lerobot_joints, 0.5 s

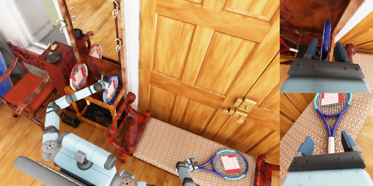R joints 69 73 -114 94 3 -60 -52, 536 -687 610, 56 -66 -50, -78 -63 -3, 80. L joints 72 41 -64 91 -145 64 50, 799 283 930, 83 0 -55, 0 -100 0, 50. Torso joints 118. Camera -158 -450 2440, 53 23 -82, 42 -91 2
{"right_j1.pos": 68.7, "right_j2.pos": 73.5, "right_j3.pos": -114.0, "right_j4.pos": 93.8, "right_j5.pos": 3.2, "right_j6.pos": -60.5, "right_j7.pos": -52.4, "right_grip.pos": 86, "left_j1.pos": 71.5, "left_j2.pos": 40.7, "left_j3.pos": -63.9, "left_j4.pos": 90.7, "left_j5.pos": -145.3, "left_j6.pos": 64.0, "left_j7.pos": 50.3, "left_grip.pos": 54, "t1.pos": 117.6}

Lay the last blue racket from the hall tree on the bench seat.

{"right_j1.pos": 68.0, "right_j2.pos": 73.7, "right_j3.pos": -113.3, "right_j4.pos": 94.2, "right_j5.pos": 1.8, "right_j6.pos": -60.9, "right_j7.pos": -52.1, "right_grip.pos": 86, "left_j1.pos": 71.4, "left_j2.pos": 40.4, "left_j3.pos": -64.0, "left_j4.pos": 90.2, "left_j5.pos": -145.6, "left_j6.pos": 63.6, "left_j7.pos": 50.3, "left_grip.pos": 11, "t1.pos": 119.5}
